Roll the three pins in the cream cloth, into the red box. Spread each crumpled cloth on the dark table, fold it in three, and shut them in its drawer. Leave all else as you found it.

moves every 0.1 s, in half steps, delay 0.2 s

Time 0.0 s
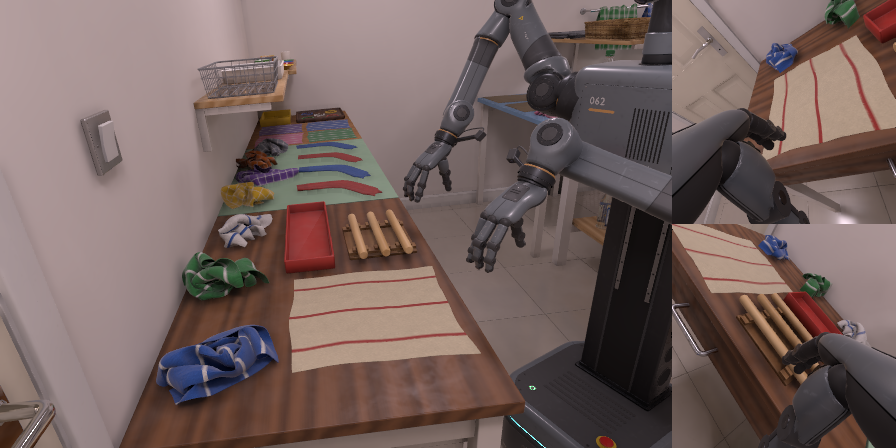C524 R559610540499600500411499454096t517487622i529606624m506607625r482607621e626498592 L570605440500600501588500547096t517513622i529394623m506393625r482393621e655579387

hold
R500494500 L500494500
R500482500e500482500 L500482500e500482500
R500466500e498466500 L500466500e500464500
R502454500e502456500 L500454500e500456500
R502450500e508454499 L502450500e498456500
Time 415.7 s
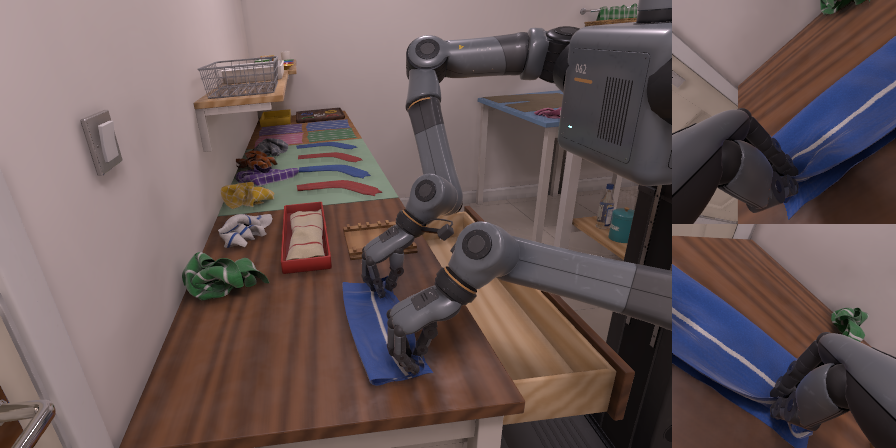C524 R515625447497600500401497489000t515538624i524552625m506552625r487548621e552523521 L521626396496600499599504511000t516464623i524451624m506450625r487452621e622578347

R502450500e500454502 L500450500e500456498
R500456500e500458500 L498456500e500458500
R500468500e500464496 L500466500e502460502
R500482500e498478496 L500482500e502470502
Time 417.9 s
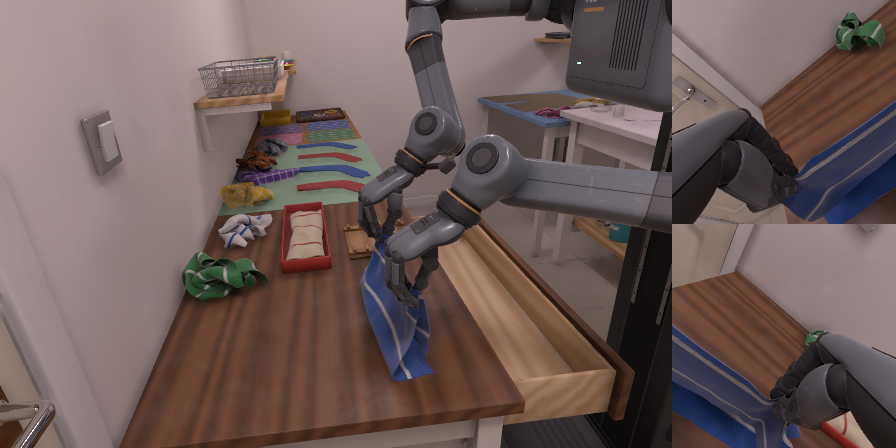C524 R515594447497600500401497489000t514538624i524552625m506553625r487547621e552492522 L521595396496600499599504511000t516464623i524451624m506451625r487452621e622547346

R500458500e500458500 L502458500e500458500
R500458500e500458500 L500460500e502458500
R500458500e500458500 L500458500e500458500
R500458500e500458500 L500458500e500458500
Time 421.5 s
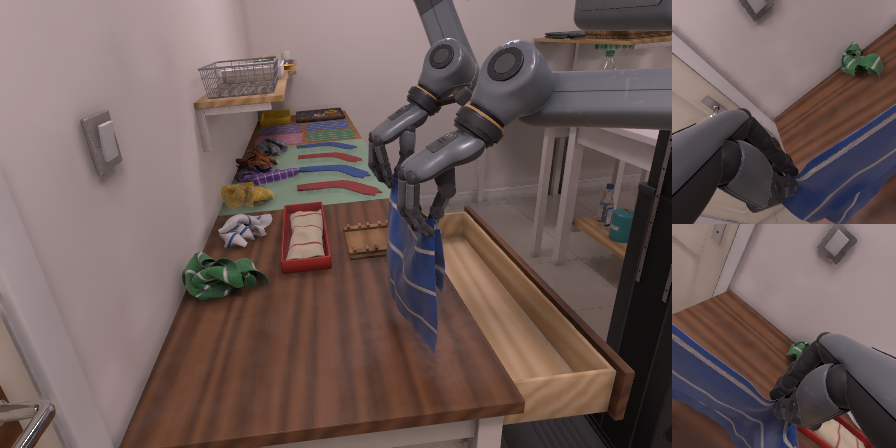C524 R522567449497600500401497490000t514538624i524552625m506553625r487547621e553465524 L527568397496600500599504510000t516464623i524451624m506451625r487452621e627518345

R550500512502502498500 L546498512500502496500
R551500514502502498500e500498506 L549498514
R553500516500502498500e500496508 L551498514500502496500
R555498517500500496500 L551498516
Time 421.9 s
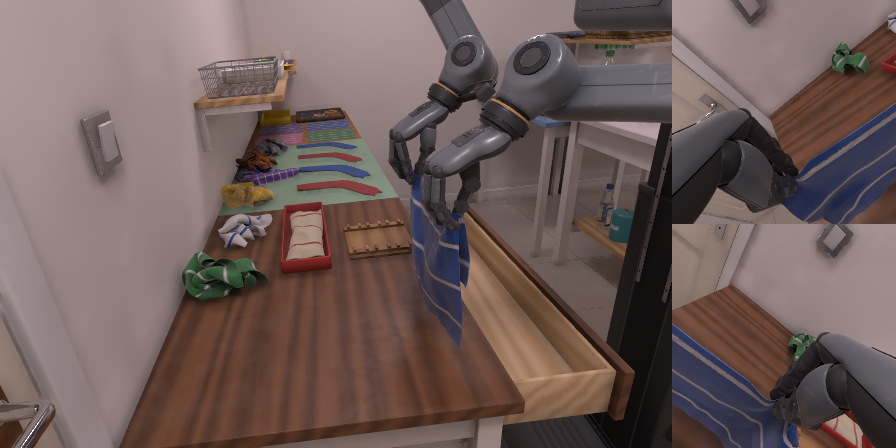C524 R533567451498600500400498492000t514538624i524552625m506553625r487547621e553465525 L537567400498600500600502508000t516464623i524451624m506451625r487452621e633517344

R555500517500500496500 L553500516500500496500
R555502518500500496500 L555502518500500496500e528492495
R557506523500500494500 L557506523500500494500
R559508527500500494500e503506512 L557508525500500494500
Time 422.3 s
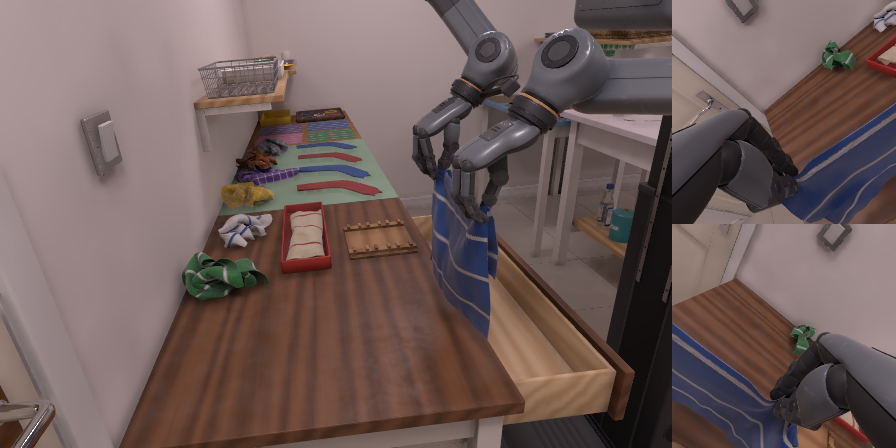C524 R545567455500600500400500493000t514538624i524552625m506553625r487547621e554465528 L549567403500600500600500508000t516464623i524451624m506451625r487452621e640515343

R559510529500500494500e507522520 L557510527502500494500
R557512525500500494500e513542531 L557514525502500494500
R555516520502500494500e515552533 L557516523500500494500
R553518514e515556527 L553516516
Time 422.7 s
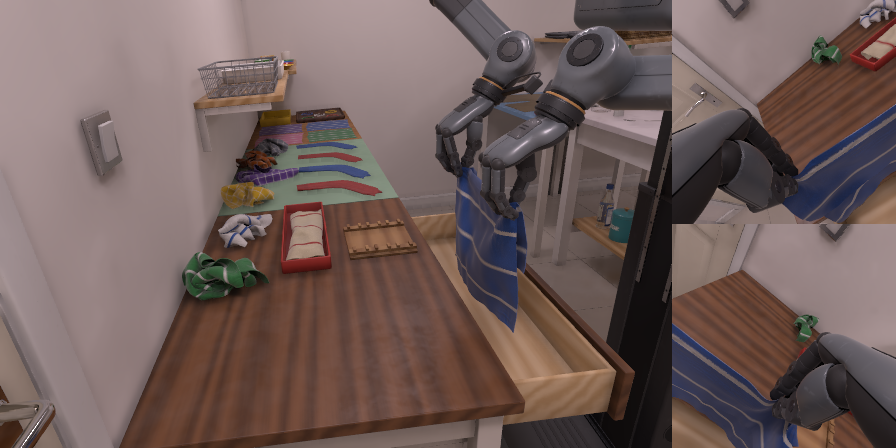C524 R557569460504600500400504492000t514538624i524552625m506553625r487547621e555468531 L561569409504600501600496507000t516464623i524451624m506451625r487452621e646515344

R552520510500500498500e519562523 L550518510500500498500
R550524504e519562515 L548526504
R548532502e516558505 L548534502
R544538502e522564505 L544538504
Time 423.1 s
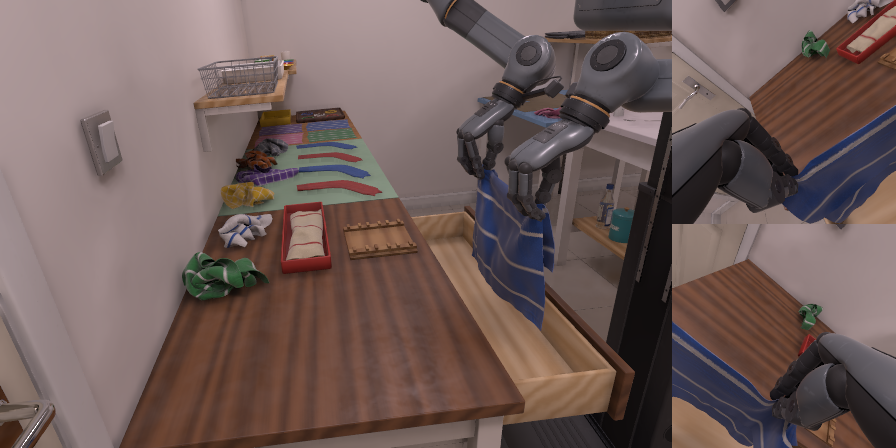C524 R569572464507600501401507493000t514538624i524552625m506553625r487547621e558480537 L573572412506600501600494508000t516464623i524451625m506451625r487452621e653514345

R542542504e524562507 L542542504
R538544504e522554499 L538544504
R534544504e524552499 L534544502
R530542501e530552505 L528542501
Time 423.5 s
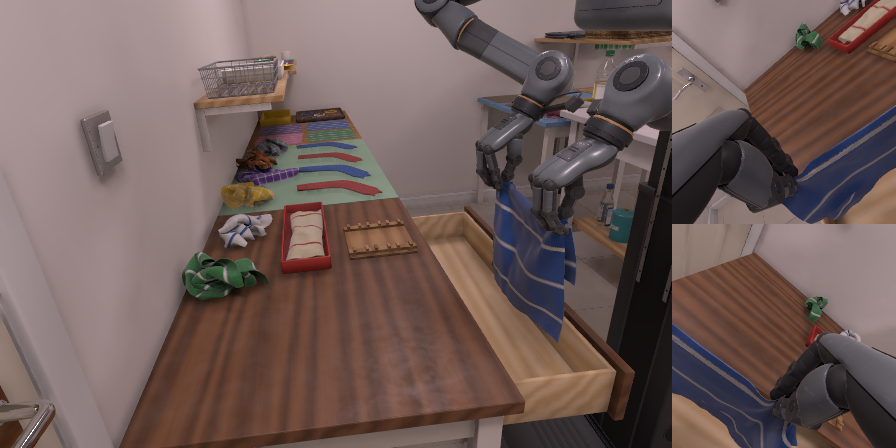C524 R578579464507600501401507492000t514538624i524552625m506553625r487547621e563494539 L582579413506600501600494507000t516464623i524451624m506451625r487452621e660512346

R526540501 L524540501
R522538503498500502500 L520538501500500502500
R518538503498500504500e524536499 L518538501500500504500
R514536501500500504500e532540505 L516536503500500504500
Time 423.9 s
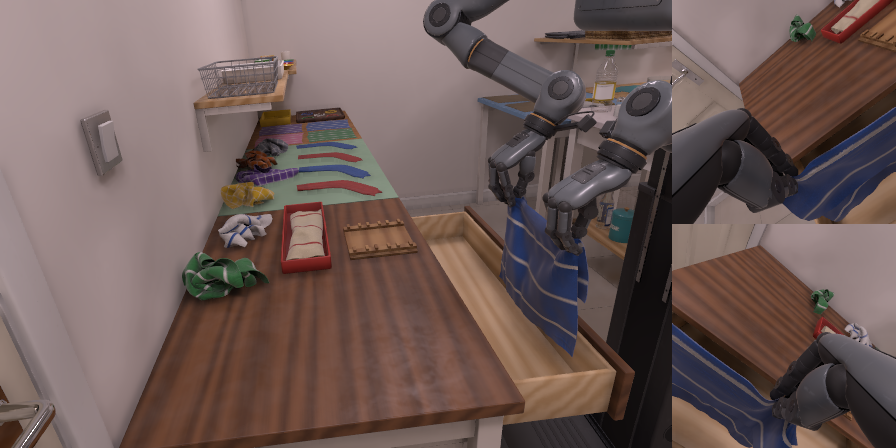C524 R585588465507600501401507493000t514538624i524552625m506553625r487547621e568504539 L589588414507600501600493507000t516464623i524451624m506451625r487452621e664512348

R512532501500500504500e528534503 L512532503500500504500
R506518500e514516499 L508520500
R502506500
hold
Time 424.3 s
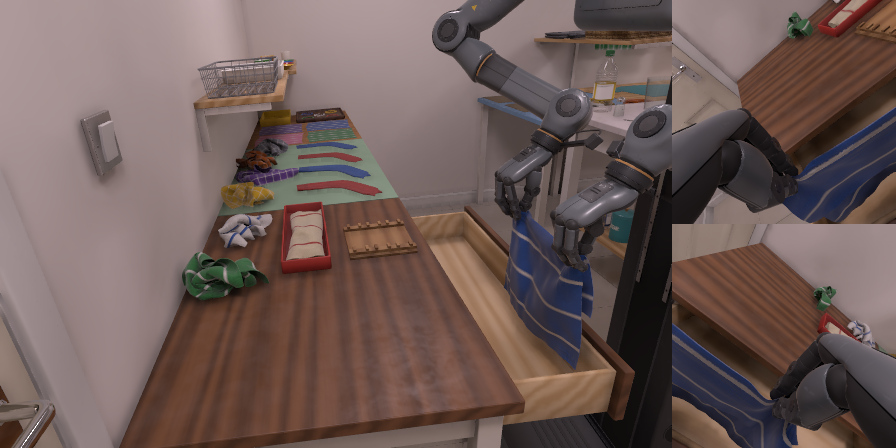C524 R589597465504600501400505493000t514538624i524552625m506553625r487547621e574512539 L592597414504600500600496507000t516464623i524451624m506451625r487452621e667513350

hold
hold
hold
hold
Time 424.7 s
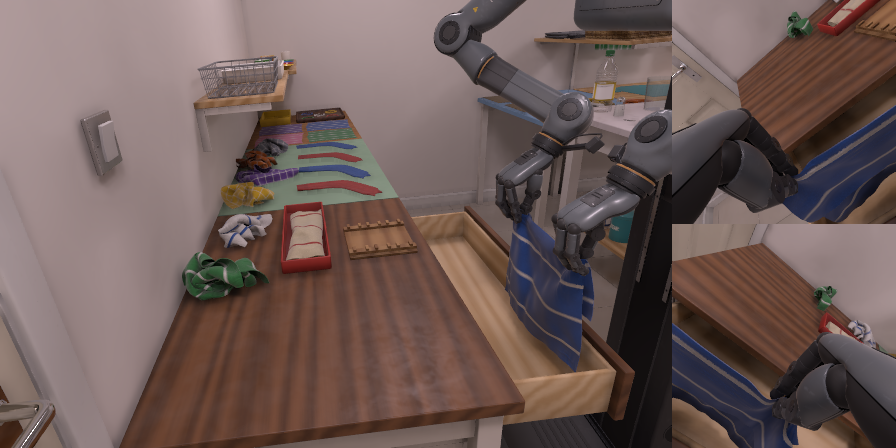C524 R589598465504600500400504492000t514538624i524552625m506553625r487547621e574512539 L593598414504600500600496507000t516464623i524451624m506451625r487452621e667513350

hold
hold
hold
hold
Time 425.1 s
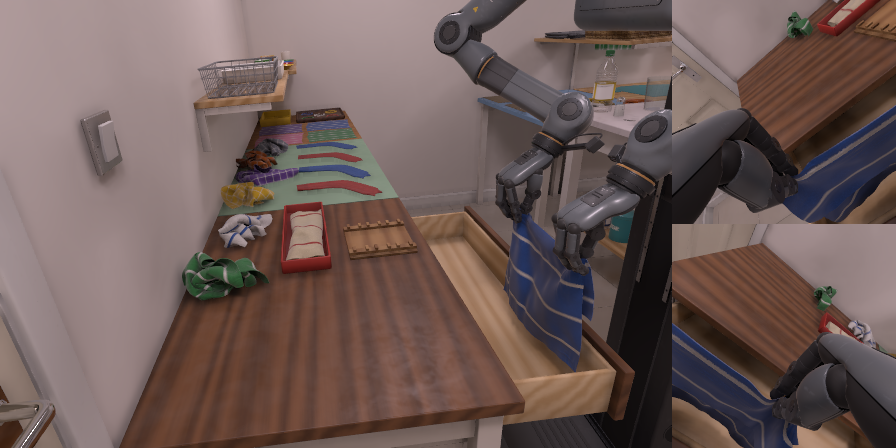C524 R589598465504600500400504492000t514538624i524552625m506553625r487547621e574512539 L593598414503600500600497507000t516464623i524451624m506451625r487452621e667513350

hold
hold
hold
hold
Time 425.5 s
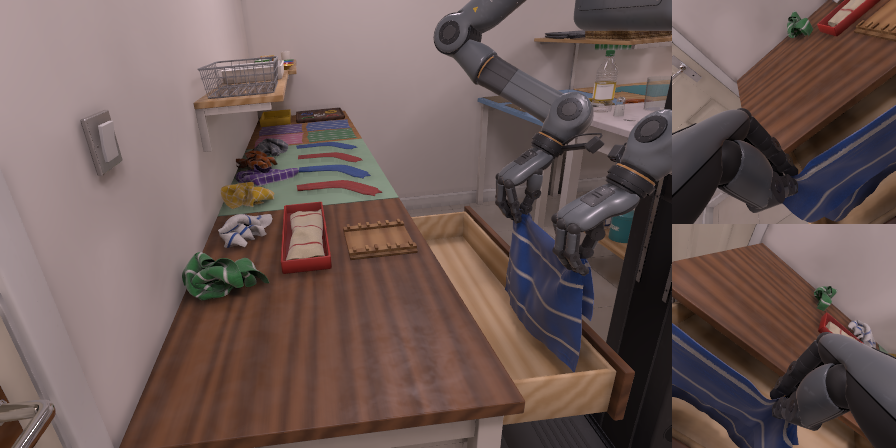C524 R589598465504600500400504492000t514538624i524552625m506553625r487547621e574512539 L593598414504600500600496507000t516464623i524451624m506451625r487452621e667513350

hold
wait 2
R500510502500500502500 L494508500
R498520502 L488518499500500502500
R496524500500502502500 L484524497
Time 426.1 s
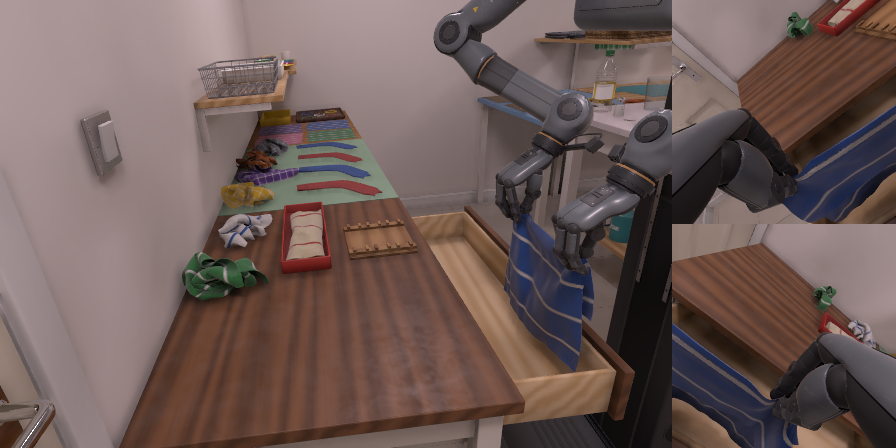C524 R589598465503600500400503492000t514538624i524552625m506553625r487547621e574512539 L593598414504600500600496507000t516464623i524451624m506451625r487452621e667513350

R494524498e516516501 L484526497500500502500
R492526500500500502500e524520507 L482526497500500504500
R488528501500500504500 L480526499
R484528499500500504500 L480526499500500504500
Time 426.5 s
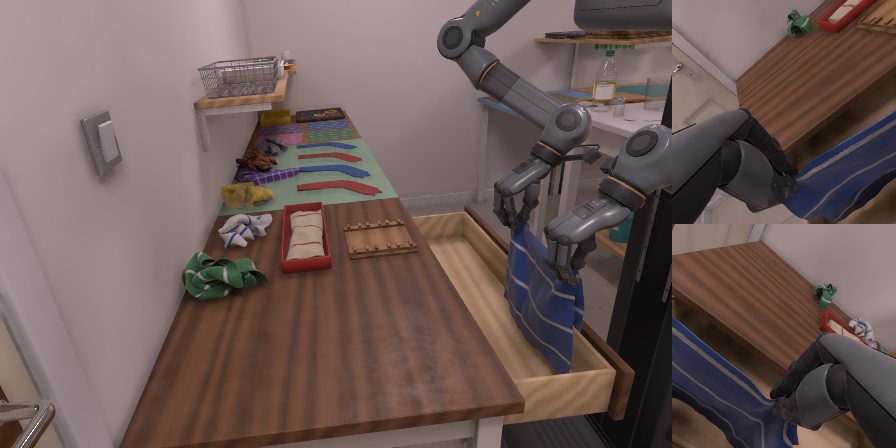C524 R588604465502600500400502493000t514538624i524552625m506553625r487547621e576515538 L589604414502600500600498507000t516464623i524451624m506451625r487452621e665516352

R478528497500500504500 L478528499
R472526499500500504500 L476528497500500504500
R468528499500500504500 L474528497500500504500
R466528496498500504500 L476528497500500504500
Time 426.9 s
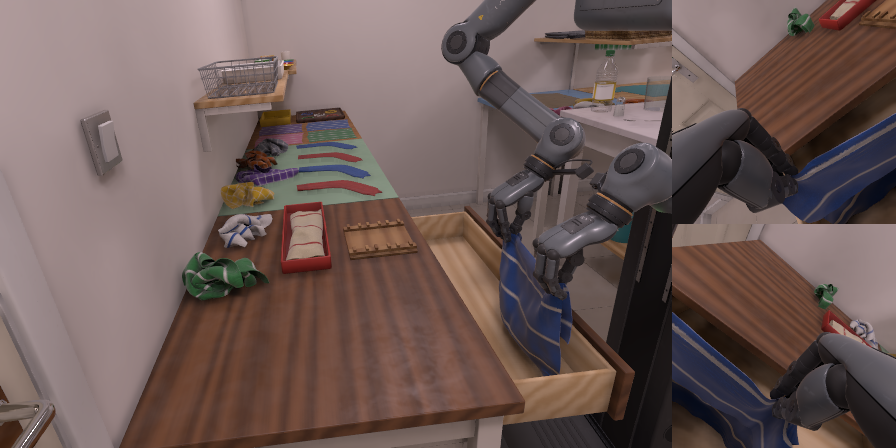C524 R584610465499600500400499493000t514538624i524552625m506553625r487547621e579517538 L585610413499600500600501507000t516464623i524451624m506451625r487452621e663520354

R466528496498500504500 L474528499500500506500e480516509
R466528498500500506500 L474528499500500506500e480516509
R466528498 L474528499500500504500
R468528499500500504500e497506484 L474528497500500504500
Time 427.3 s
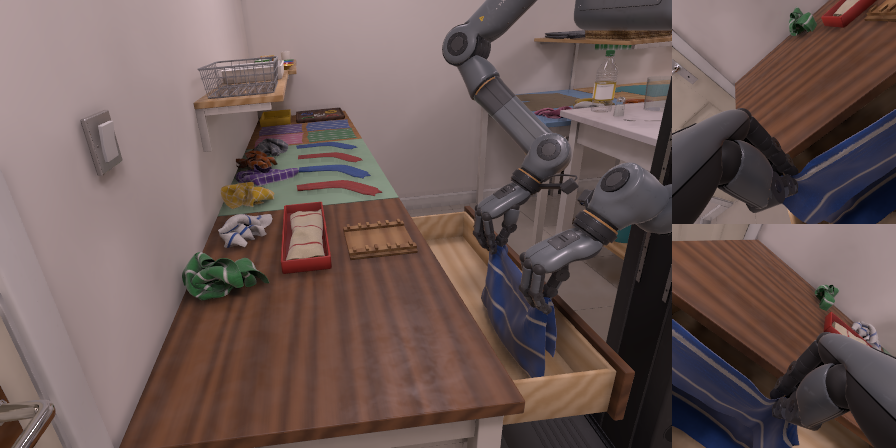C524 R576616464496600500400496494000t514538624i524552625m506553625r487547621e579519536 L579616413496600500600504507000t516464623i524451624m506451625r487452621e659524357

R472528499500500506500e497506482 L472528497500500506500
R472528499500500506500 L474528499500500506500
R474528497500498504500 L474528499500500504500
R474526499500500504500e514516495 L474526497500500504500
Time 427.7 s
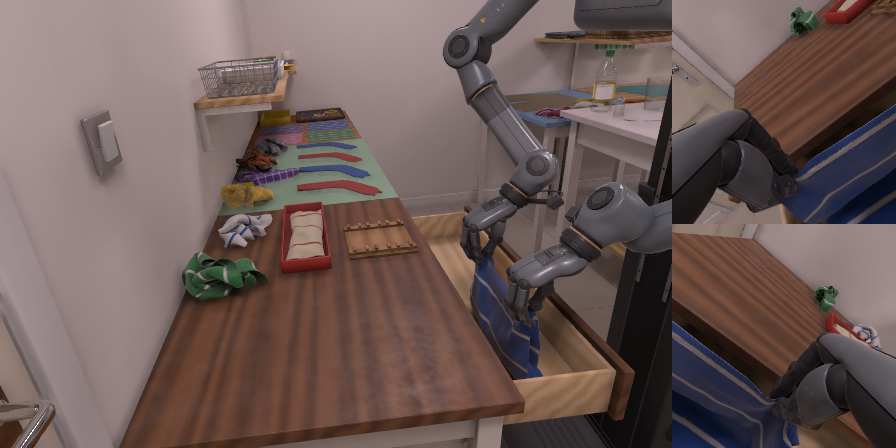C524 R570622464492600500400492494000t514538624i524552625m506553625r487547621e578520533 L574622412493600500599507507000t516464623i524451624m506451625r487452621e655528360

R476524499500500504500e524520499 L474524497500500506500
R478524499500500504500 L476524497
R480522499500500506500 L478522499500500504500
R482520499 L480520497500500504500
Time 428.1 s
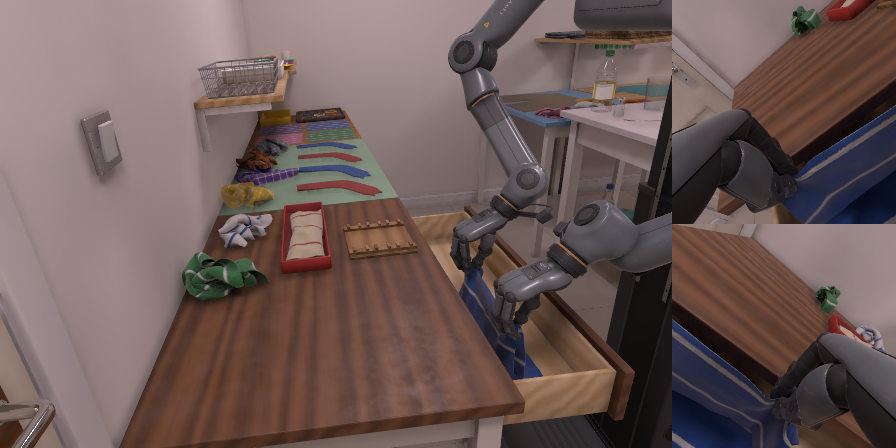C524 R563628463489599500401489493000t514538624i524552625m506553625r487547621e581523531 L567628412489599499599511507000t516464623i524451624m506451625r487452621e651531364

R484516499500500504500 L484516499500500504500
R490510500 L490510500
hold
L500500500
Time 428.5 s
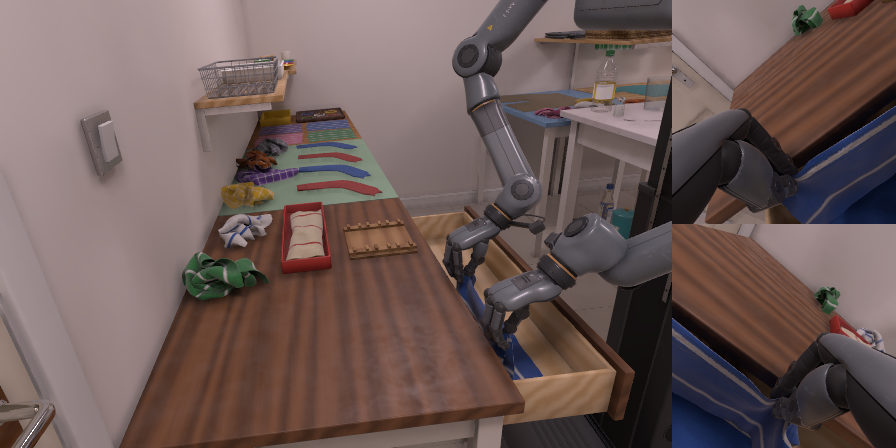C524 R560632463486599500401486493000t514538624i524552625m506553625r487547621e583525529 L563632412486599499599514507000t516464623i524451624m506451625r487452621e648533367

hold
hold
hold
hold
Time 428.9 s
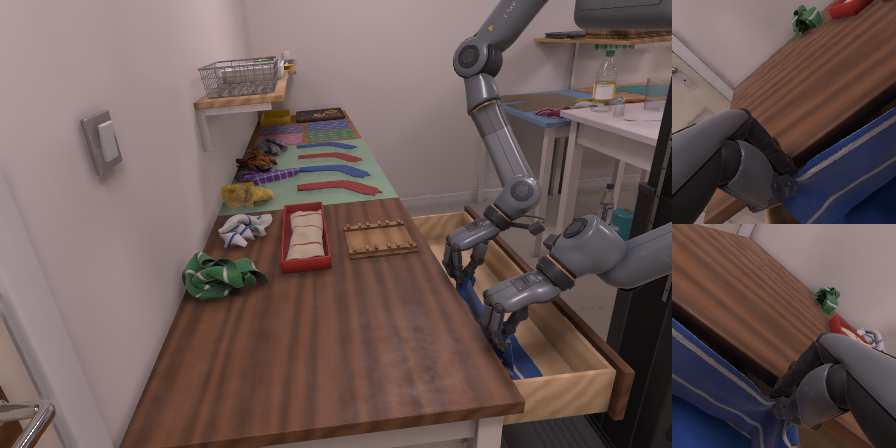C524 R560632463486599500401486493000t514538624i524552625m506553625r487547621e583526528 L563632412486599499599514507000t516464623i524451624m506451625r487452621e647534367

hold
hold
hold
hold
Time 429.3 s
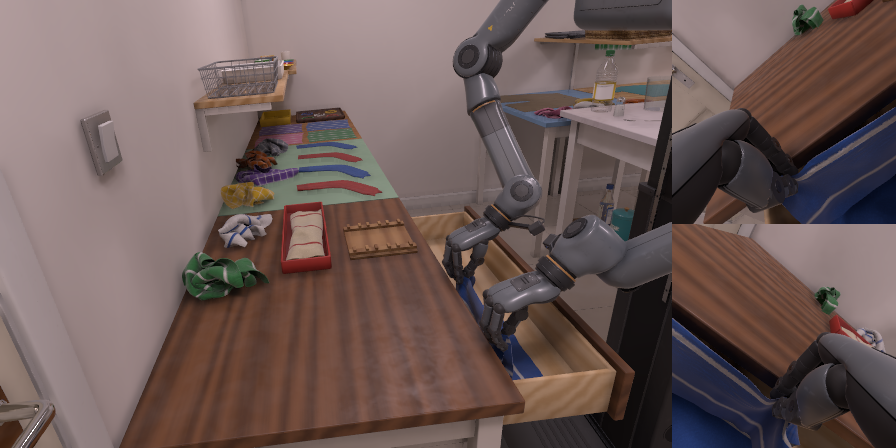C524 R560632463486599500401486493000t514538624i524552625m506553625r487547621e583526528 L563632412486599499599514507000t516464623i524451624m506451625r487452621e647534367

hold
R500502500 L502500500
R506508500498498502500 L508506500500500502500
R516516501498494502500 L514514501500500504500
R522522501500494502500e520516499 L520522501500500504500
R522524501500494504500e530522501 L524524503500500504500
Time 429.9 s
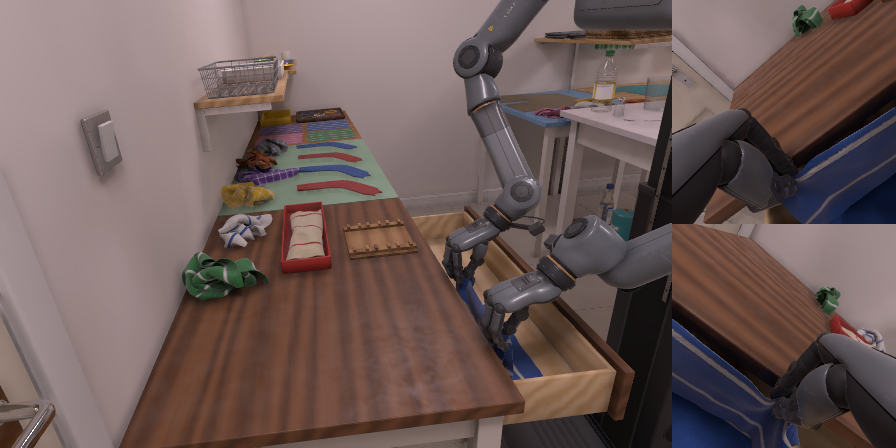C524 R560633463486599499401486493000t514538624i524552625m506553625r487547621e584526528 L563632412486599499599514507000t516464623i524451624m506451625r487452621e648534367

R524526503500494504500 L526526503500500504500
R526528503498494506500 L526528501500502504500
R526530501498492506500e532520491 L526530501500502506500
R528530501500492504500e538522494 L528530501500500506500
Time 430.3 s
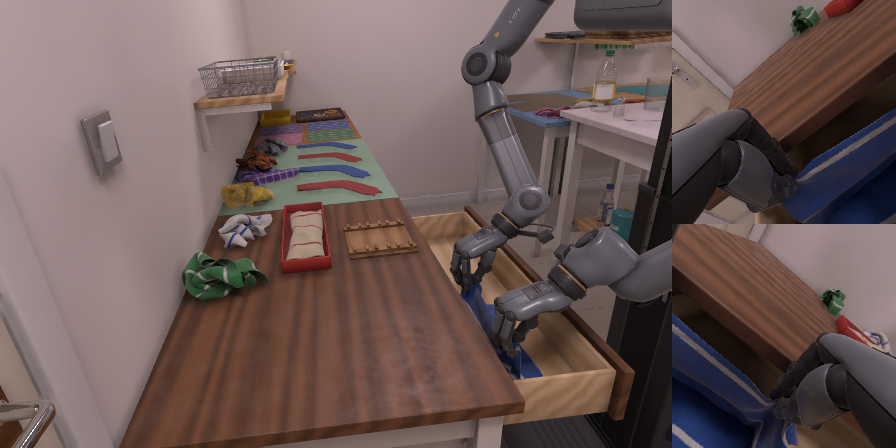C524 R564637463483599498402483489000t514539624i524552625m506553625r487547621e589530528 L568637412483599499598517507000t516464623i524451624m506451625r487452621e648535369

R528530503500494504500e536520492 L528530501
R526530503498494504500e537518490 L526530503500500504500
R524528503498494504500e537518490 L522528501
R522526503 L522526501500500502500
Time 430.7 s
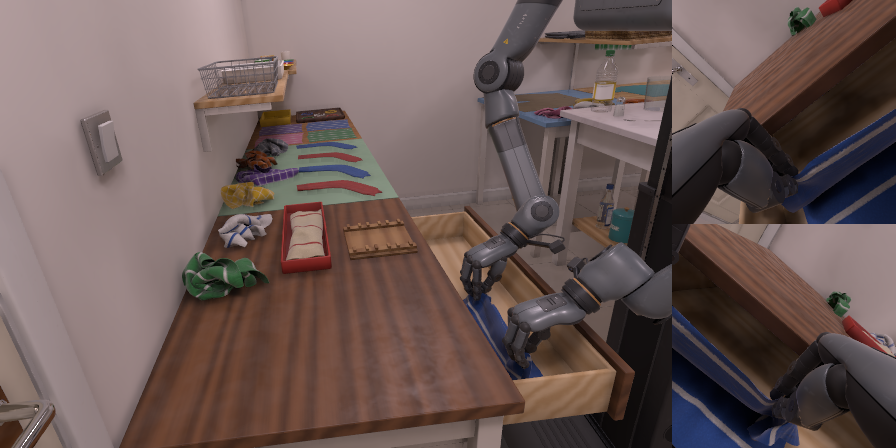C524 R570644464480598497403480484000t514539624i524552625m506553625r487547621e597535526 L574644412479598499598521507000t516464623i524451624m506451625r487452621e647536370

R520522501500496502500 L520522501500500502500
R516520501 L518520501500500502500
R510512500500498502500 L510512500
hold
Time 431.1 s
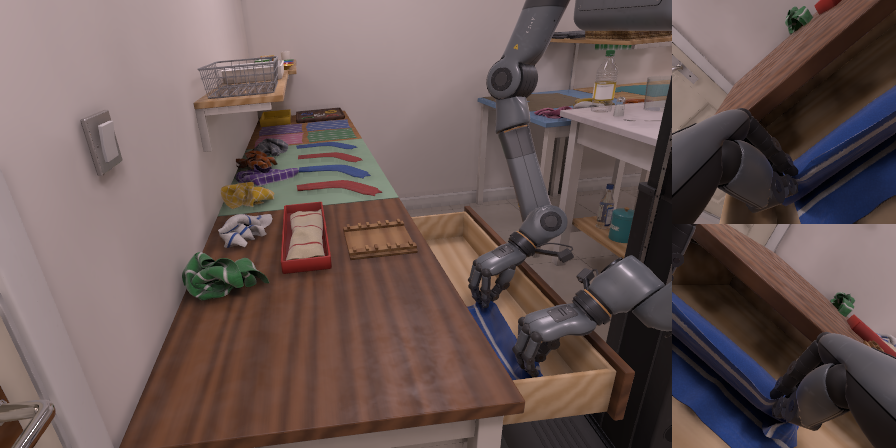C524 R575650464477597495405477480000t514539624i524552625m506553625r487547621e603538523 L579650413477597498597523507000t516464623i524451624m506451625r487452621e644537373

L500500500500500500500
hold
hold
hold
hold
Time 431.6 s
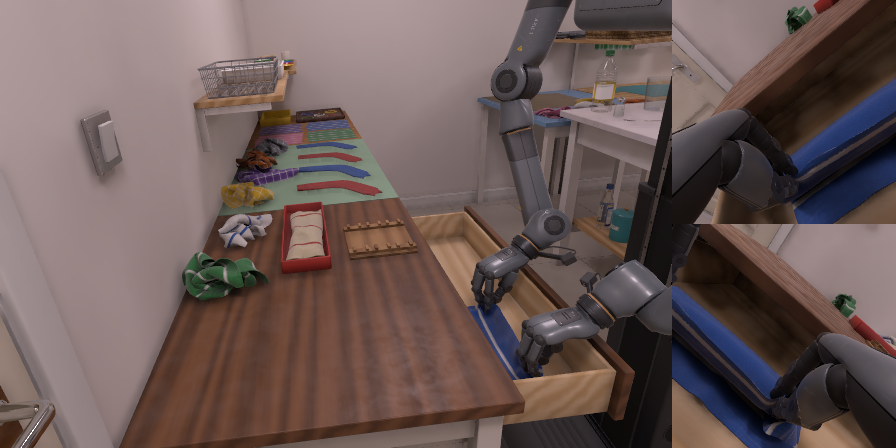C524 R576652464476597494405476479000t514539624i524552625m506553625r487547621e605539521 L580652413476597498597524507000t516464623i524451624m506451625r487452621e644538375

R502502500 L502502500
R506504500 L506506500
R508506500 L508508500500500502500
R508508500500498500500e516506497 L506508500
R508510502e520506497 L506508500
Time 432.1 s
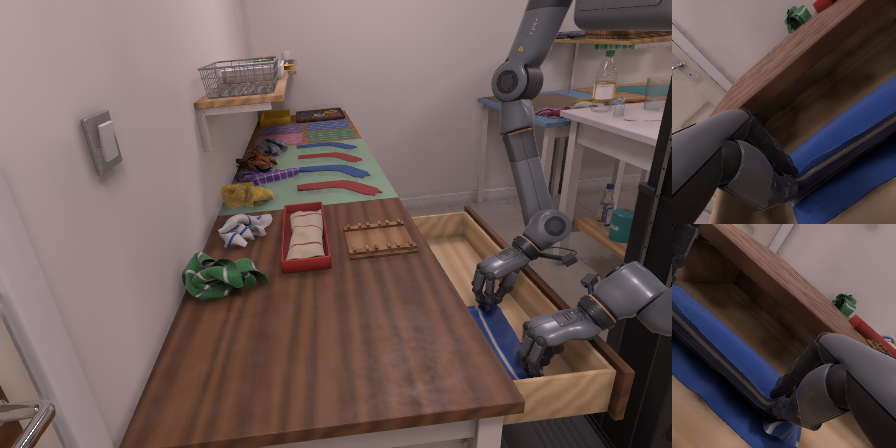C524 R577652464476597494405476479000t514539624i524552625m506553625r487547621e605539521 L581653413476597498597524507000t516464623i524451624m506451625r487452621e644538375

R508508502500498502500e516506497 L506508502
R506508502e512504495 L508510500
R508508500e512504493 L508510500
R508508500500498500500e512504493 L508508500
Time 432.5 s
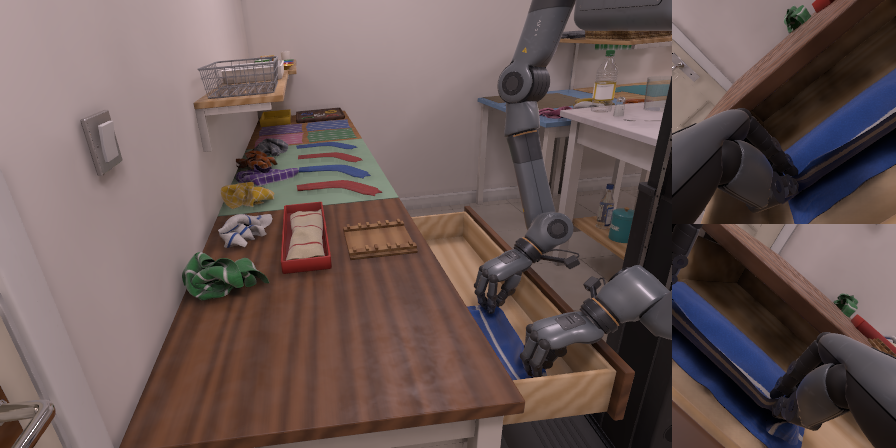C524 R578654464476597494406475478000t514539624i524552625m506553625r487547621e608540520 L583654413475597498597525507000t516464623i524451624m506451625r487452621e643539376

R508508500e512504493 L506508500500500502500
R508508500500498502500e512504493 L506510500
R506508502e512504493 L506510500
R504506502e510504496 L506506500
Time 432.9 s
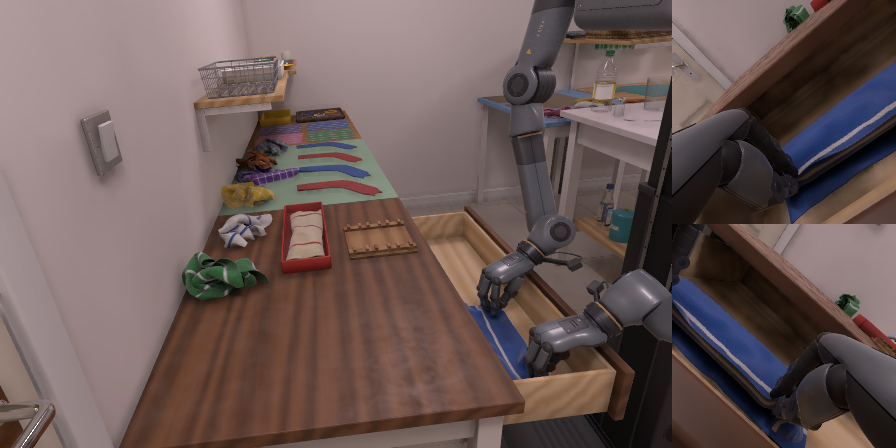C524 R580656464475597494406475477000t514539624i524552625m506553625r487547621e611541519 L584656413474597498596526507000t516464623i524451624m506451625r487452621e642539378

hold
hold
hold
R504498500502498496500 L504500500500500498500
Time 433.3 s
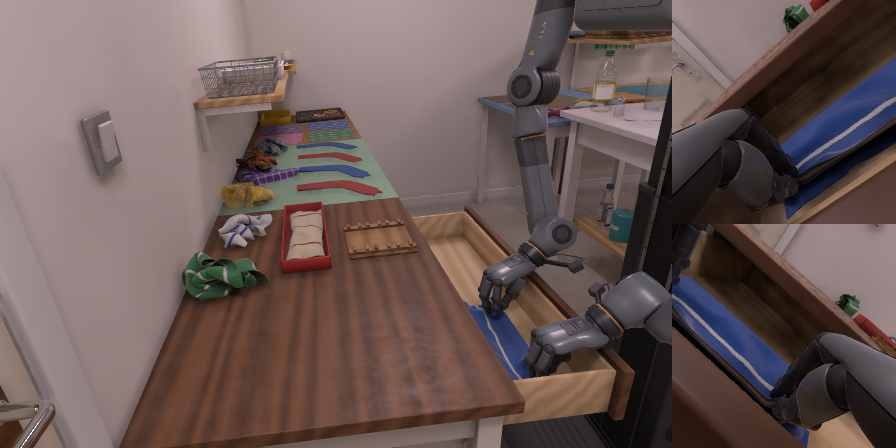C524 R581657465475597494406474477000t514539624i524552625m506553625r487547621e613541518 L585657413474597498596526507000t516464623i524451624m506451625r487452621e641540379

R508498500502498494500t506525489i499486494m500493496r500503500 L508498500500500494500t503477490i499513494m500505496r500497500
R508496500502500492500t504507496i500501499m500504498r499511501 L510496500500500492500t502492496i500495500m500493499r499493500
R508496500502502490500t503490499i501514499m500511499r498522502 L510496500500500490500t501508500i501484501m500487500r498483500
R508494500503502488500t503485500i502516500m500512499r499515500 L508494500501500488500t501513501i502482500m500483501r499486500
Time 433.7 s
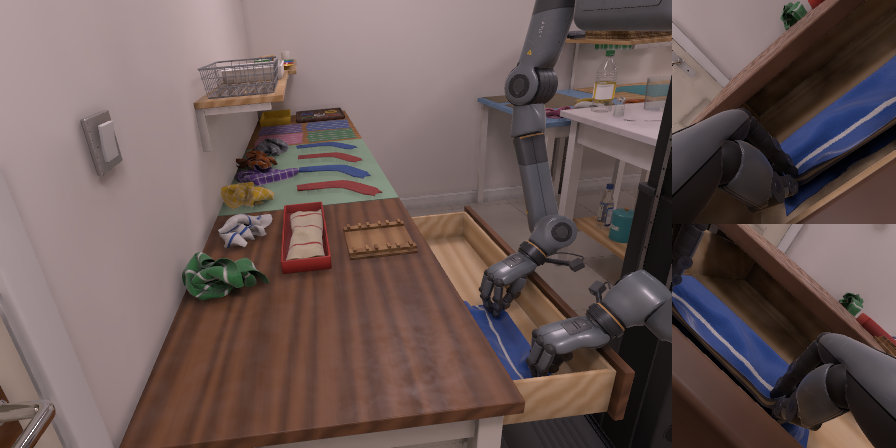C524 R582657465478597495406477476000t514539624i524552625m506553625r487549621e612541519 L586657413477597498597523507000t516464623i524450625m506450624r487451621e642540379

R508492500503502488500t501484501i501516499m500513500 L506490500501500488500t500515502i502484500m500486501r499492499
R506488500502504490500t500492501i501507500m500507501r500504499 L506490500500500490500t500507501i501493500m500493500r499493500
R504488500502504490500t500498500r500503499 L504488500500500490500i500498500
R500488500502504490500 L502488500500500490500
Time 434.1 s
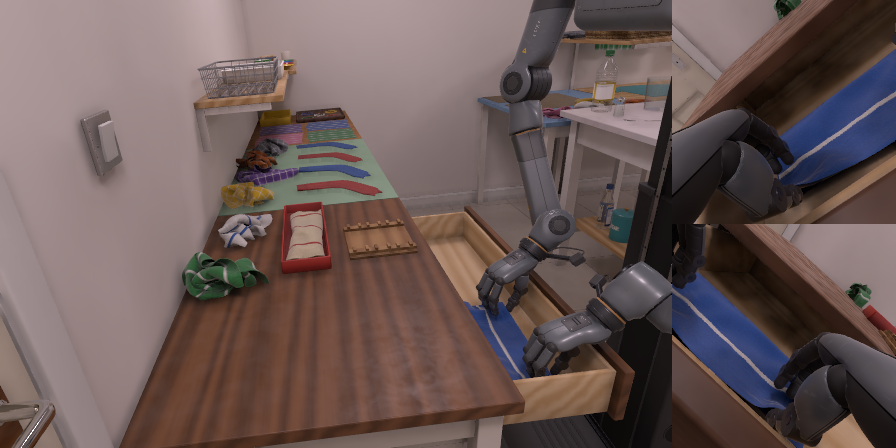C524 R584656465486599497404486477027t517525623i526569624m506568624r486566621e611540523 L588656413485599499599515507027t517475624i526431625m506432625r486436620e646538376

R498486500502504492500 L498486500500500492500
R498486498500504494500 L500486502500500494500
R498486500500504494500 L498486500500500494500
R498486500 L498486500500500494500
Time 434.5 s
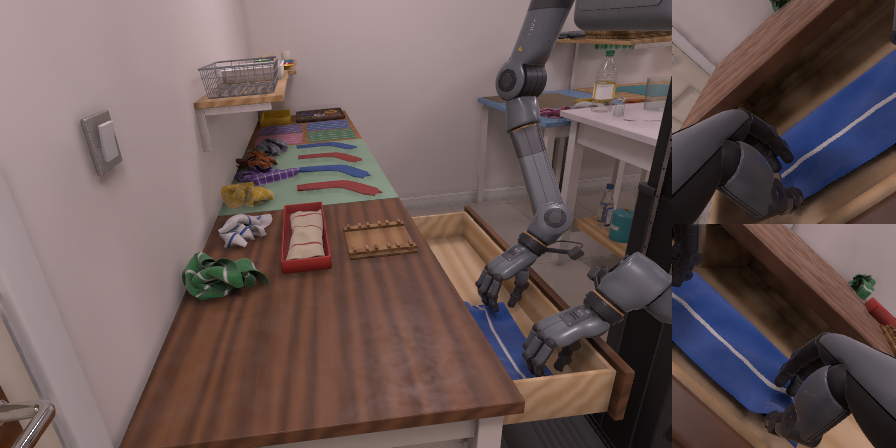C524 R584653465493600499402493480029t517525623i526570625m506569625r485569621e609539527 L589653413492600499599508507029t517476624i526431625m506431624r485431621e650537373

R498486500500504496500 L498484500500500496500
R498486500 L498486500
R498488500502502498500 L498488500500500498500
hold
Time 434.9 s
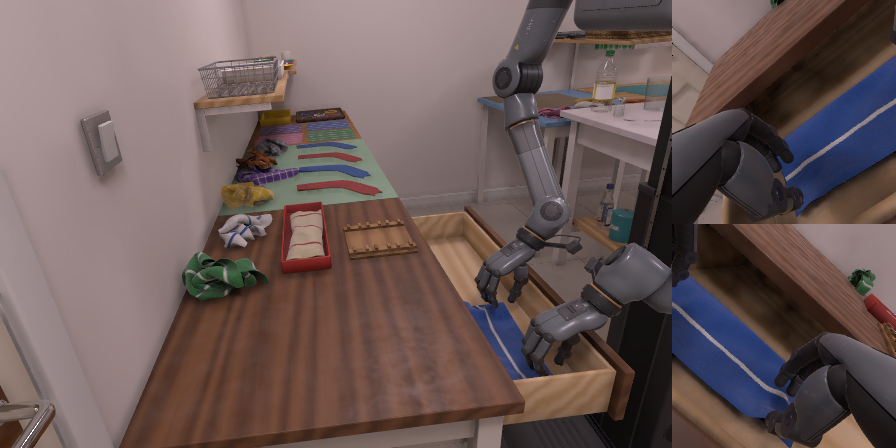C524 R584650465496600499402496483029t517525623i526570625m506569625r485569621e609538530 L588650413496600500600504507029t517476624i526431625m506431624r485431621e653535372

R500498500500502500500
hold
L500500500
R500496500 L500496500
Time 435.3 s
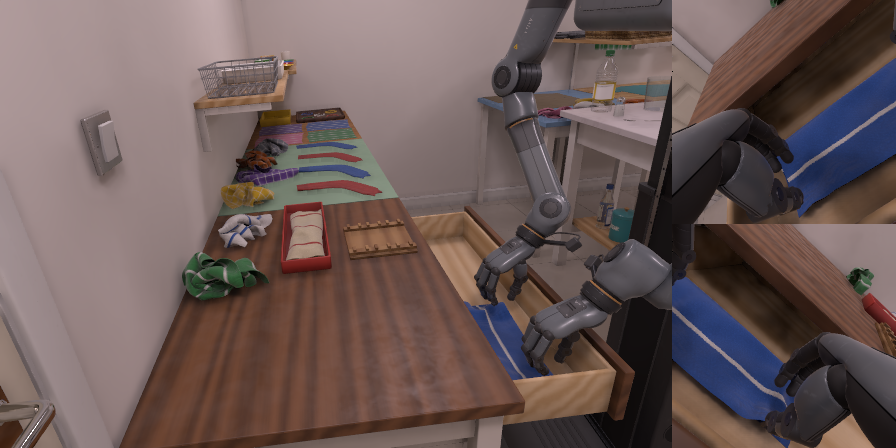C524 R584648465497600500401497484029t517525623i526570625m506569625r485569621e608538531 L588649413497600500600503507029t517476624i526431625m506431624r485431621e654535372

R498478500500502500500e489492514 L498478500
R496458502500506500500 L496456498
R492444504500508500500 L494444498
R488438505500508502500 L488438497
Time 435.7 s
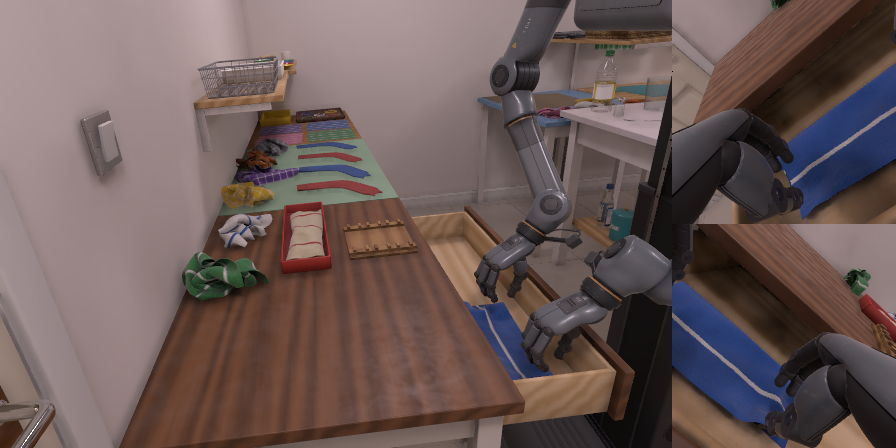C524 R584645465497600500401497485029t517525623i526570625m506569625r485569621e608537533 L588645413496600500600504507029t517476624i526431625m506431624r485431621e655534371

R482440505500508502500e489482532 L484438495498500502500
R480444505500506502500e485482527 L480442495
R474448507500504504500e485482527 L474448495500500502500
R470454509e487482525 L470454491500500504500
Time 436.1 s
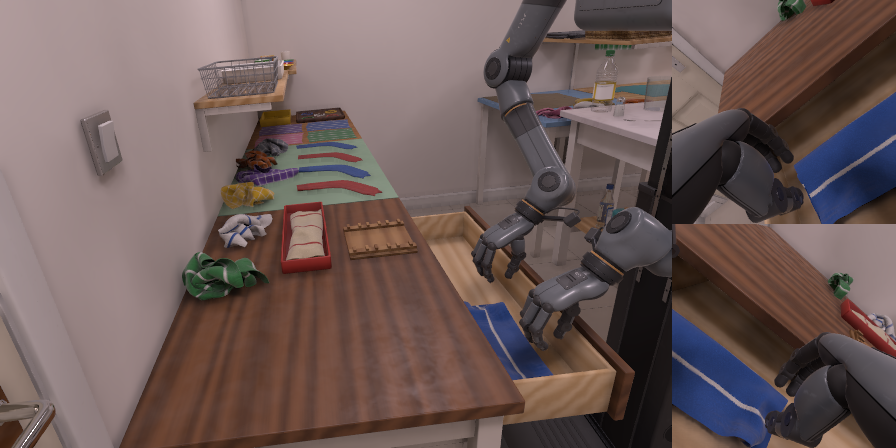C524 R581634466496600500401496490029t517525623i526570625m506569625r485569621e606533540 L586634413496600499600504507029t517476624i526431625m506431624r485431621e661529366

R461458510500502504500e483480523 L462458488
R456460510500500504500e481478521 L456460488500500504500
R447464512500500506500e479478519 L449462486500500506500
R439466513500500506500e477478517 L441464483500500506500
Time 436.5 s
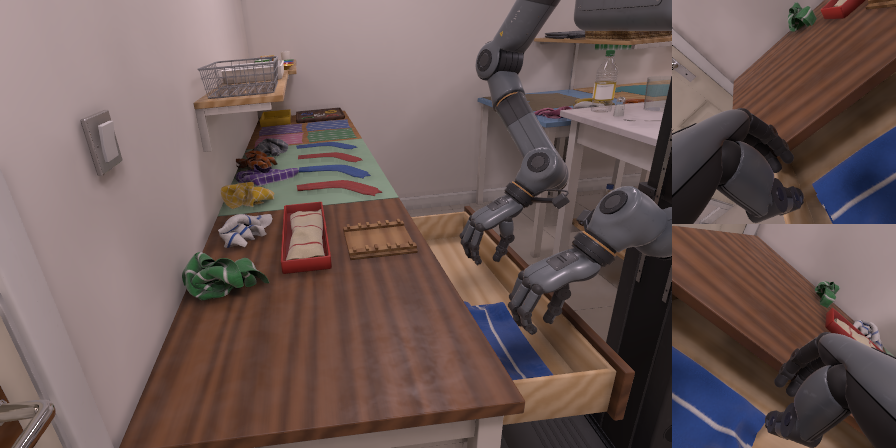C524 R574622468493600500401493493029t517525623i526570625m506569625r485569621e602529546 L578622410493600499600507507029t517476624i526431625m506431624r485431621e661527362

R435470513500500506500e475478515 L435470481500500506500
R431476513500500508500e475478511 L435476481500500508500
R431482515500500508500e478482507 L435482481500500508500
R431486515500500506500e480484505 L435486481500500508500
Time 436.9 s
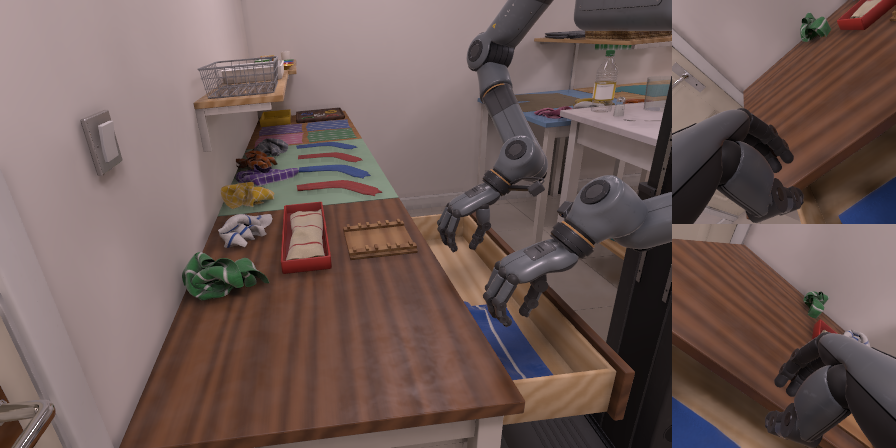C524 R560615471489599499401489493029t517525623i526570625m506569625r485569621e597524550 L564615407489599499599511507029t517476624i526431625m506431624r485431621e656527359

R435492513500500506500e482488501 L439490481500500506500
R445496512500500506500e484490497 L447494484500500506500
R468498507 L470498491
L490500498
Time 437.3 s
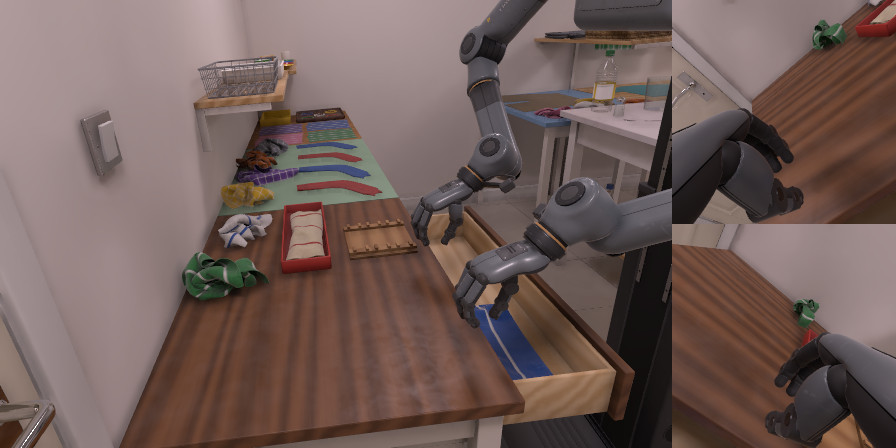C524 R546613474484599499402484493029t517525623i526570625m506569625r485569621e593521550 L551612403484599499598516507029t517476624i526431625m506431624r485431621e648528358

R500498500
R502498500
hold
hold
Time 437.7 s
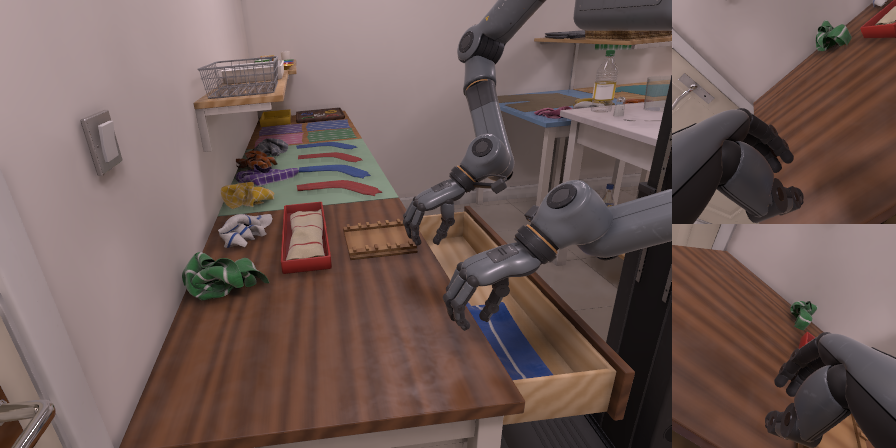C524 R543612474483599499402483493029t517525623i526570625m506569625r485569621e592520550 L548612402483598499598517507029t517476624i526431625m506431624r485431621e646529358

R486498495504494502500 L492498496t500505500i500496500m500495500r500495500
R472494493510488504500 L484494491504500500500t500506500i501494500m500494500r499494500
R462492490512486507500 L479492487506500502500
R458492488514484507500 L477492485506502502500i500498500e485492485
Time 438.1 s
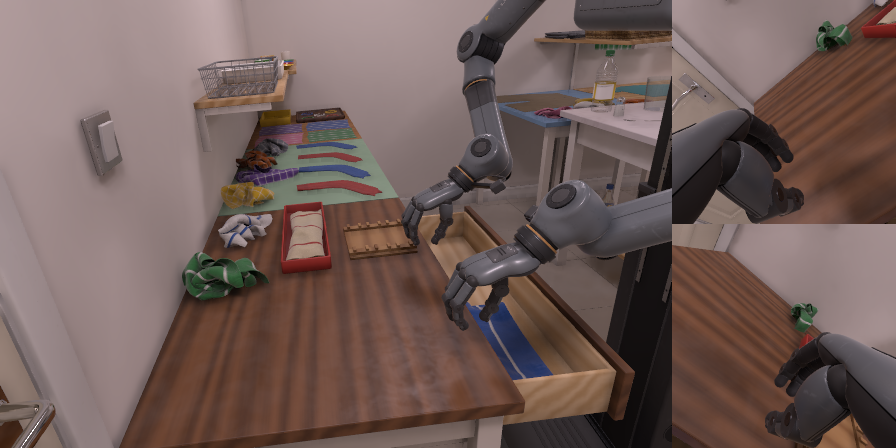C524 R541612474482598500402482489029t517525623i526570625m506569625r485569621e591520550 L547612401483598499598517507033t517478624i526428625m506428624r485428621e646529358

R455490486514482509500 L475492485506502500500
R452490488516480509500e469488481 L473490487506502500500
R450490488516480509500e465484478 L471490485508500502500
R447490488518480509500 L471490485508500502500
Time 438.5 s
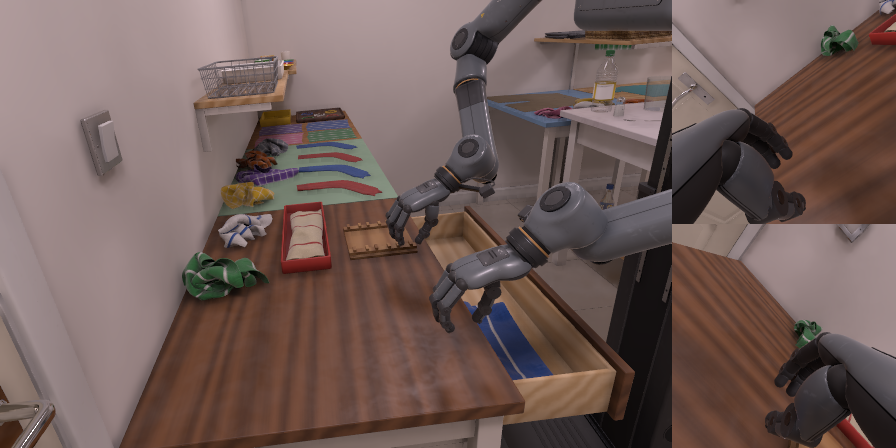C524 R533610472477597507405479477029t517525623i526570625m506569625r485569621e586519547 L543610399482598504598518507040t517482624i526425625m506425624r485425621e643527355

R447490488518478509500 L469488483508502502500
R447488486518478509500 L469488483508502500500
R447488486518478511500 L471490483508502500500
R447488486518478511500 L469490483508502502500
